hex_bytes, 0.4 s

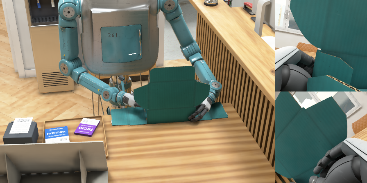R 54 1034 1621, 100 7 3, 4 -19 -98, 8, tips 20 39 122, 21 60 124, 5 63 125. L 225 1098 1577, -78 47 -41, -25 36 90, 23, tips 20 -33 123, 21 -70 125, 4 -71 125. Base. Camera 1913, -1 52 85, 100 1 0

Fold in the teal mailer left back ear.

800800800800800800CE18067DD81080082180880A80B80C89E77E79B8008008009348068578048007AD8018007C180D800800800
